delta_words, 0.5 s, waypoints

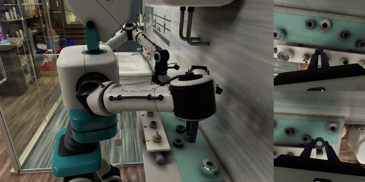R 211 494 656, 0 100 1, -2 1 -100, 48. L 123 511 987, 0 100 1, 33 1 -94, 11. Base. Camera 614, 0 41 91, 100 1 0

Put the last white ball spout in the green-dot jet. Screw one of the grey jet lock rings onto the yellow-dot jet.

R tipaway 0 close 10 L left 32 up 5 near 121 tipnear 1 ccw 4 close 3 B500500500
